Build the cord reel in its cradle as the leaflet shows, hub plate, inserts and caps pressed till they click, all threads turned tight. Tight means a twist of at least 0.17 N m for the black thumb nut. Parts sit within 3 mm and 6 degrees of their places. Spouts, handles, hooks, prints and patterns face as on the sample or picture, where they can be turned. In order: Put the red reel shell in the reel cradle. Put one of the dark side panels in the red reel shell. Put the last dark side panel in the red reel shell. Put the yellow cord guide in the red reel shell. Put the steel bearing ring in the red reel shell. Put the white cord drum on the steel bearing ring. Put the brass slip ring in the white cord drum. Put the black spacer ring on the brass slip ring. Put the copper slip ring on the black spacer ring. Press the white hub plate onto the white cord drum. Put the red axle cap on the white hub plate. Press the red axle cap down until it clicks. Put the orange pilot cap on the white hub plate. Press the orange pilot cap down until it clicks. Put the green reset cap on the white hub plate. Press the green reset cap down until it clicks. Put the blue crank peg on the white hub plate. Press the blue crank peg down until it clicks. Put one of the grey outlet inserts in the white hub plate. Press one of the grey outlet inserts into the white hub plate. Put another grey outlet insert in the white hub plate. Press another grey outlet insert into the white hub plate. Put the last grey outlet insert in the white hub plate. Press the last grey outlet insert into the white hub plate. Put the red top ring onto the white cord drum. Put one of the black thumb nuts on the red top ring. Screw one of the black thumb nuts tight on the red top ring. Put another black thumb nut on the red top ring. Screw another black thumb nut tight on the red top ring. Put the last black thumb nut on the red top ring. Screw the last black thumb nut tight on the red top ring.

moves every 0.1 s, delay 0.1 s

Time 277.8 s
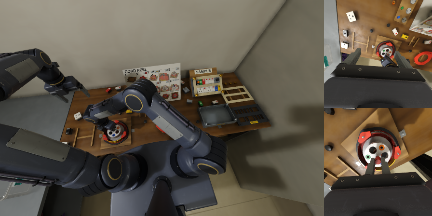C560 R416674308500600500594500465018e481572302 L385620332500600500594500534100e412535263

R501501499
hold
hold
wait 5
R502499500
hold
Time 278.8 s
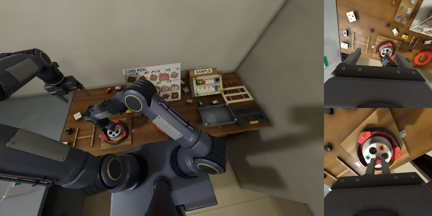C560 R416675308500600500594500465018e481573302 L385620332500600500594500534100e412535263

R502499499
hold
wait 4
R500500500
R499500500
R499501500
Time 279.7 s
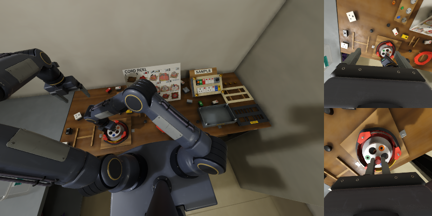C560 R416675308500600500594500465018e481573302 L385620332500600500594500534100e412535263

R500502500
R501502499
R501501499
R501501499
R501502500
